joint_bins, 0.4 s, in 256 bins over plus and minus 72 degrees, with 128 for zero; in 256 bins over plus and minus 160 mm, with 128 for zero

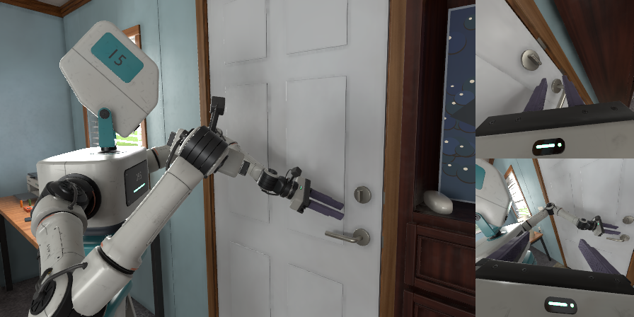R joints 55 59 -13 101 -35 84 -16, 375 -182 1300, -7 98 -16, 92 0 -40, 128. L joints 109 28 -127 85 -149 41 73, 757 185 1054, 91 -2 -42, -20 -89 -41, 40. Torso joints 380. Camera 463 -980 1410, -3 99 -15, 100 3 -3

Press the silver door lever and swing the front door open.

128 128 128 128 128 128 128 255 127 125 134 112 191 131 40 79 128
